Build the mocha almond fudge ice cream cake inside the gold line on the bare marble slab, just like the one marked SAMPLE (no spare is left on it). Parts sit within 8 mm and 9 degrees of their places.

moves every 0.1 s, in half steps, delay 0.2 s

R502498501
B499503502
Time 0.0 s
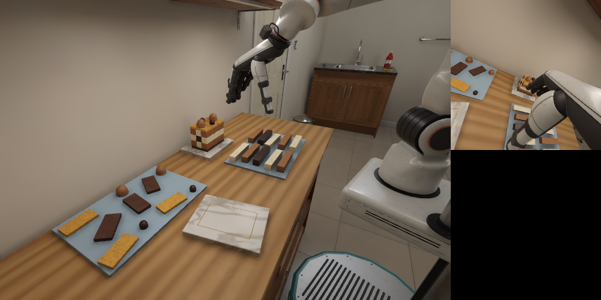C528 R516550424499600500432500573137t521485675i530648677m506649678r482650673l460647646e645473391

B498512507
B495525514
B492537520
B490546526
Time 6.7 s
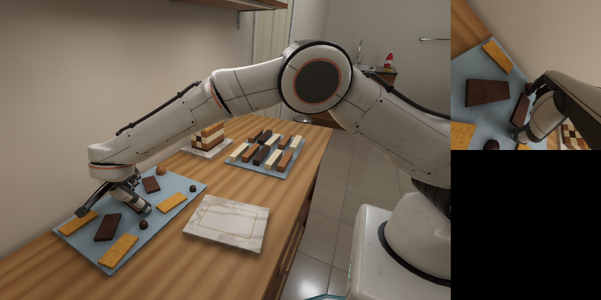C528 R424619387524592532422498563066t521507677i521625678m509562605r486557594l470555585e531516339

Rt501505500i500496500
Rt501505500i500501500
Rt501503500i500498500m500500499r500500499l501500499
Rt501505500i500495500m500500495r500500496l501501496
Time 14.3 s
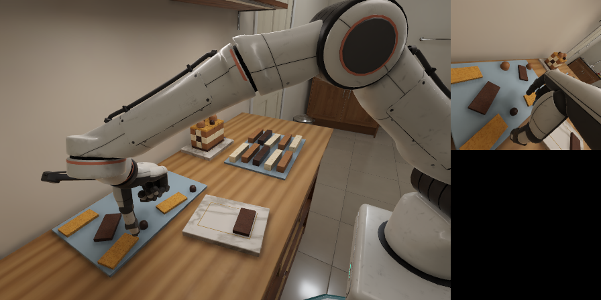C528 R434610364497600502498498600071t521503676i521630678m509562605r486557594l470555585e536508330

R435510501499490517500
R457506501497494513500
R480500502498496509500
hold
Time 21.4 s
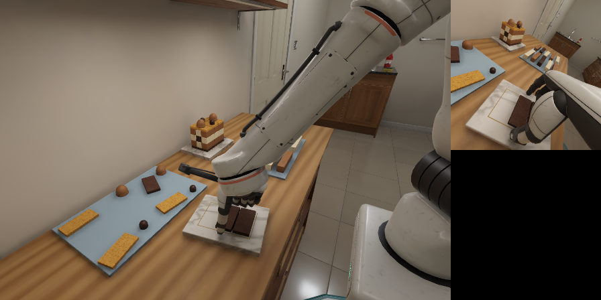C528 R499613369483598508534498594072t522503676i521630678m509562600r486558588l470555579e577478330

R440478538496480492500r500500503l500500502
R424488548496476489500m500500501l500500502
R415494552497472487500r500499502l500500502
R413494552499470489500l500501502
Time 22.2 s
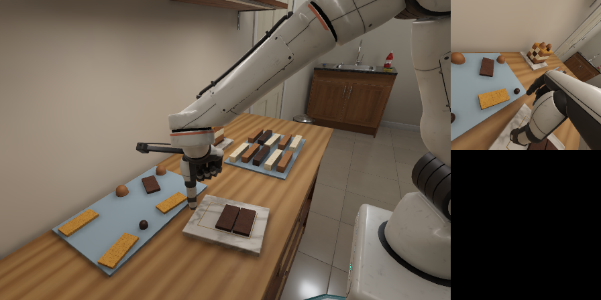C528 R470606388499600502499498600072t521503676i521630678m509562605r486558593l469555585e560487339

R413496552503470490500
R413496552505470491500
R411502551505470491500
R415512549505472491500
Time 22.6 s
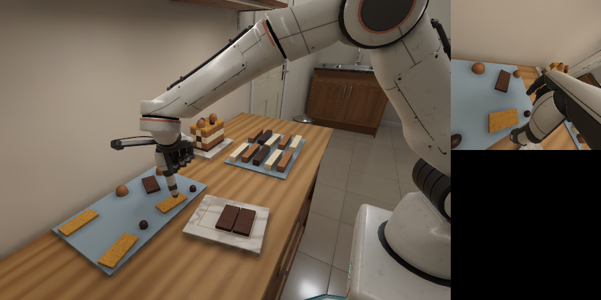C528 R451605400510600503476499597072t521503676i521630678m509562605r486557593l470556585e547498345

R425524544505474494500
R437530539505478497500
R456524526504484498500
R472518515503490500500
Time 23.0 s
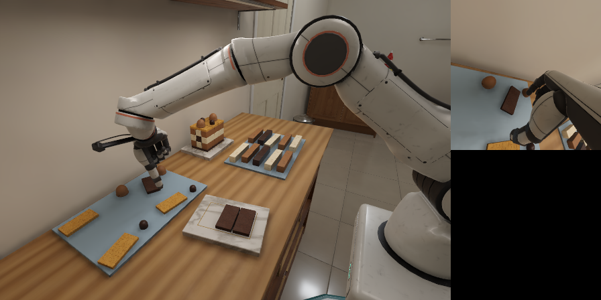C528 R434609410517598508457500590072t521503676i521630678m509562605r486557593l470556585e535513351

R486508507
R499502502
hold
hold
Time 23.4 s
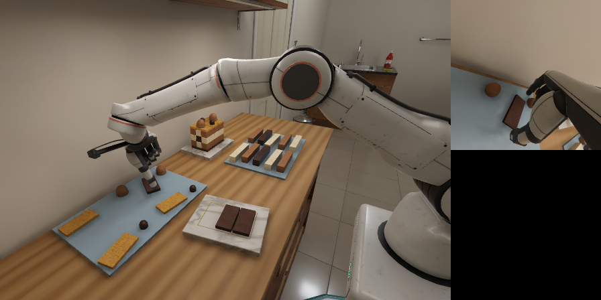C528 R428612414518598510451500587072t521503676i521630678m509562605r486557593l470556585e533518352

R500516500502500501500
R500534500
R502536501
R502522501
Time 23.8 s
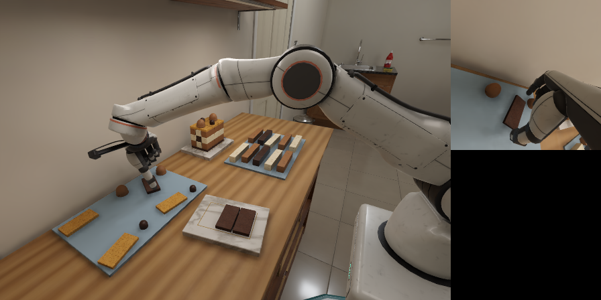C528 R428615414518598511451499587072t521503676i521630678m509562605r486557593l470556585e532520352

R504508501
R503502500
hold
hold
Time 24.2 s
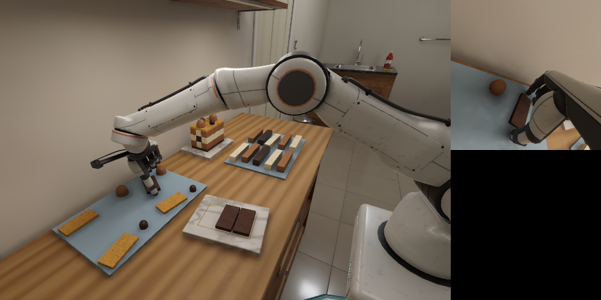C528 R428619414518598511451499587072t521503676i521630678m509562605r486557593l470556585e531521352

Rt500505500i500496500
Rt500507500i500494500
Rt500507500i500494500
Rt500507500i500494500
Rt500506500i500494500
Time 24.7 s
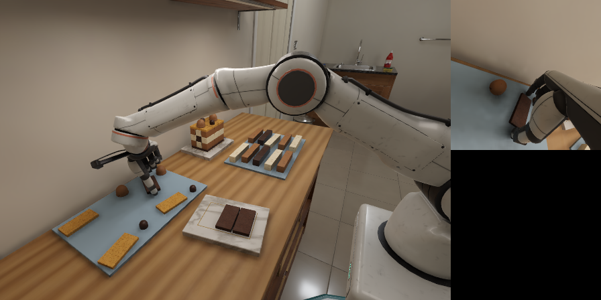C528 R428619414518598511451499587064t521508676i521624678m509562605r486557593l470556585e531521352

Rt500506500i500494500
Rt500504501i500496501l500500499
Rt501506501i501494501m500500496r500500496l500500496
R504496501l501500496
R504490501t501507500i501493500m500500495r500500496l501501496
R503480500t500507500m500500495r500500496l501501496
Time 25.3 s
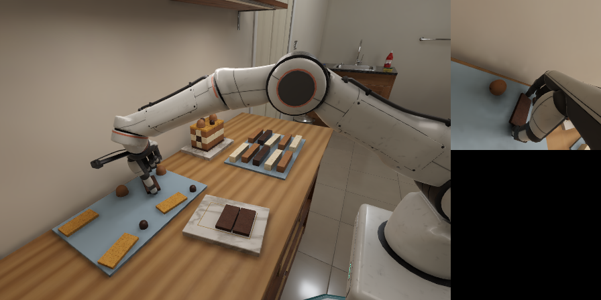C528 R428619414518598511451499587060t521510677i522622678m509562602r486557590l470556581e531521352

R504464498
R512450495500504500500i500494500m500500496r500501496l500501497
R530450483500512500500m500500496r499501497l500501497
R548456470500520500500
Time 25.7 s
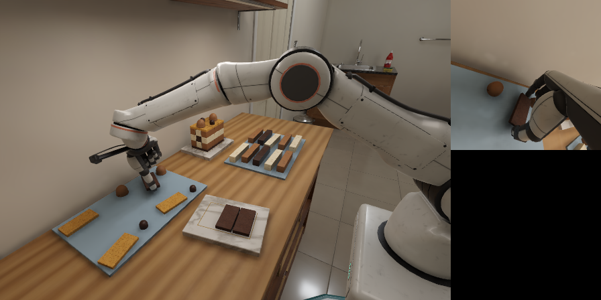C528 R429613413517598511453498588060t521511677i522621678m509562597r486557586l470557578e533517351

R568470455500528500500m500501497r499502498
R583484447500536500500
R590494442500538497500
R590500442499538494500
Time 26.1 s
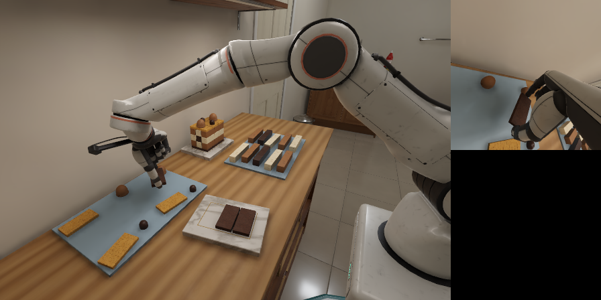C528 R442606404518598508471498596061t521511677i521621678m509563593r486559583l469558575e540506346

R591502443498538496500
R592502442498538496500
R592504442498540496500
R591508440498540496500
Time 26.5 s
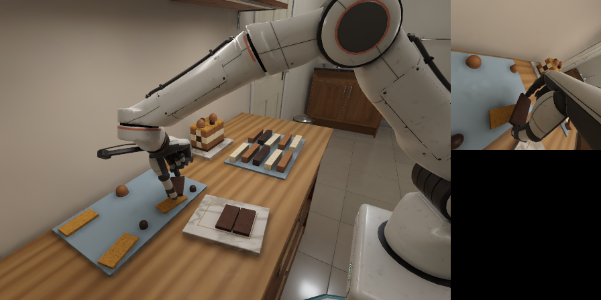C528 R462607391519598502499498600061t521511677i521621678m509563593r486559583l469558575e546497340

R587510445499536494500
R579512451498532496500
R559510463498524496500
R538506477498516496500
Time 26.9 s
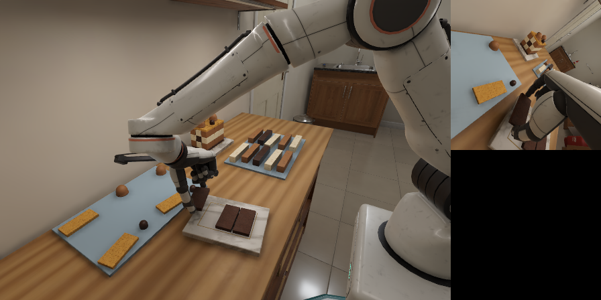C528 R480609378519598496526498596061t521511677i521621678m509563593r486559583l469558575e552492336

R519502490
R507500498
hold
hold
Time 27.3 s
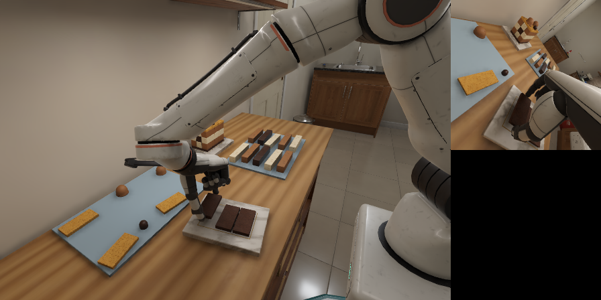C528 R484610375520598495533498594061t521511677i521621678m509563593r486559583l469558575e553492336

R503514500497502495500
R502530501496502492500
R500532503498500493500
R502524501498500496500
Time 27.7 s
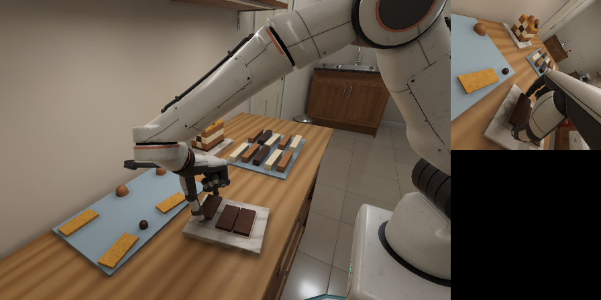C528 R484613375524597493534499594061t521511677i521621678m509563593r486559583l469558575e549494336

R510514498
R513506497
R513502497
R508502499
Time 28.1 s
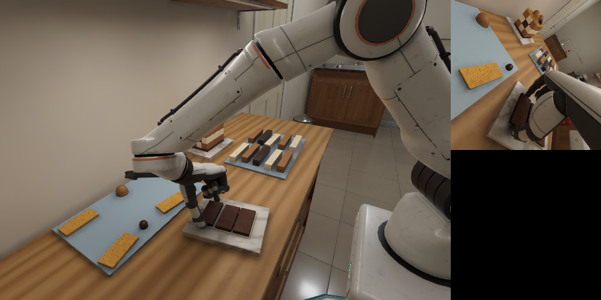C528 R486617374526596492534499594061t521511677i521621678m509563593r486559583l469558575e547496337

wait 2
Rt500503500i500497500
R504498498t501500500i500499500l500500501
Rt500499500i500501500l500500501
R503498500t500498500i500502500l501500500
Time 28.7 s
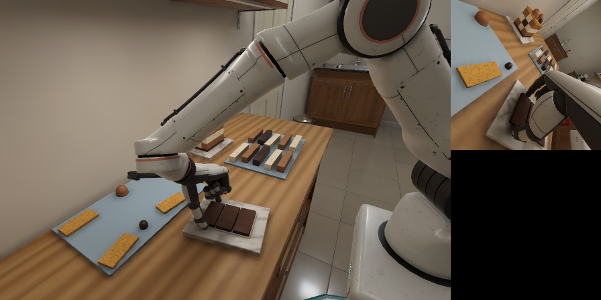C528 R486618374526596492534499594061t521510677i521622678m509563593r486559583l469558575e548496337

Rt500498500i500502500l501500499
R502494501t500497500i500503500
R503482500t500494500i500505500m500499505r500499503l500499502
R503468500i500505500m500499508r500501505
R502456501t500497500m500499510r500501505l501497505
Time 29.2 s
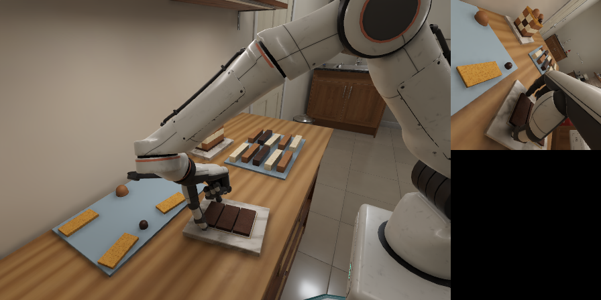C528 R486617374526596492534499594066t521507677i521625678m509563593r485560583l469558575e549495336

R502452501m500500507r500501504l502497504
R502460501m500500505r500500503l501498504
R503472500
Rr500499502l500500502
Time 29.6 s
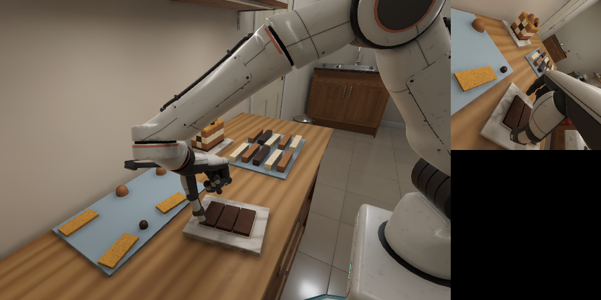C528 R486608374526596492534499594071t521503677i521629678m509562603r486560589l470554580e552492336

R504496501l501501502
hold
Rr500499501l500501502
Ri500501500r500499501
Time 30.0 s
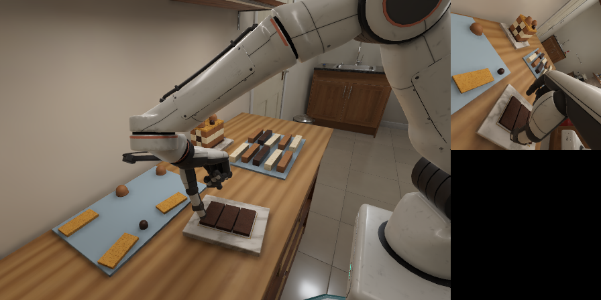C528 R486605374526596492534499594071t521503677i521629678m509562605r486559591l470554583e553491336

Rt500493500i501510497m500502507r500499503
Rt500476496i503524491m498519533r499503521l501499506
Rt500458485i506543479m496566553r496534556l499510542
Rt502456478i507540477m497609537r491590560l492560564
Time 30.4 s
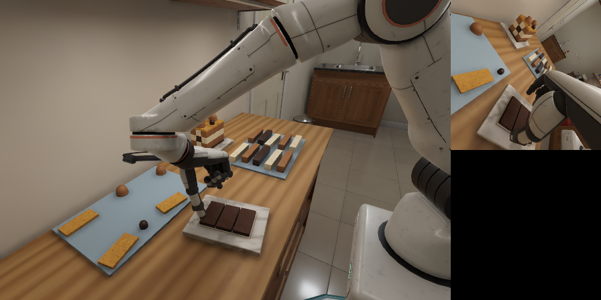C528 R486605374526596492534499594086t521495676i522639675m508565616r486558598l470555586e553491336

Rt501469479i505525483m499597512r496614533l483612535
Rt499484485i503513489r501589499l483611492
Ri501508493m501521493l493568467
Rt499497495m500510495r502516491l501523478
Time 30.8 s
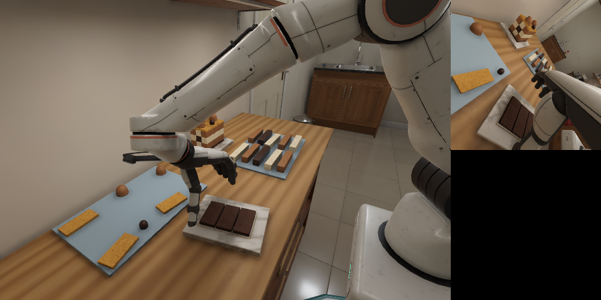C528 R486605374526596492534499594137t522450653i529679652m505675653r480668654l455656638e553491336

Rt500499498m500507496r500510494l503507491
R504498501t500502501i500497503m500498503r500501501l503498502
R511498509502500501500t500509506i500491509m500490510r500492509l503492510
R522498521t500511511i500488512m500488512r500488512l503491511
